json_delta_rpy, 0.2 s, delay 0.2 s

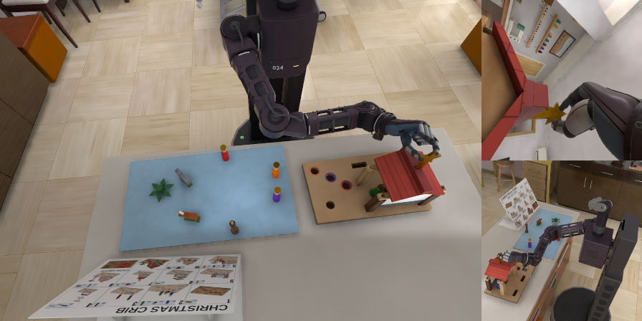R 532 281 998, 100 2 1, -3 81 59, 9, tips 12 26 104, 12 57 106, 6 38 53, -9 36 48, -18 32 46. Base. Camera 831 -161 1597, -48 -3 -87, 7 99 -7

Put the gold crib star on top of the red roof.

{"arm": {"position": {"x": 0.3, "y": -0.3, "z": 0.6}, "grip": 0.00}}
